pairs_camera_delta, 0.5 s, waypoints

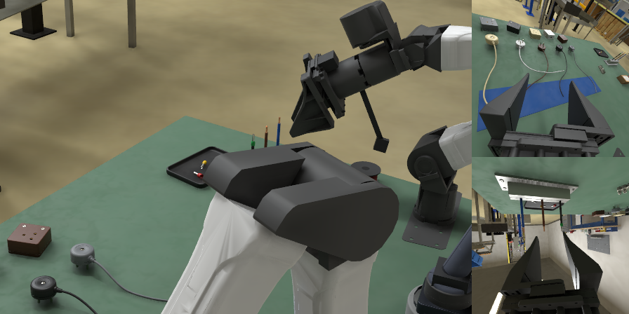R 105 -54 1330, -86 36 36, -12 54 -83, 45. L -157 227 783, -47 -11 88, 83 -39 40, 75. Camera 679, 4 -89 -46

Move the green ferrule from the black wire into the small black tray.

R: position x=-51 y=-24 z=-23 rotation rx=-4.7 ry=+9.2 rz=-22.3 grip=-13
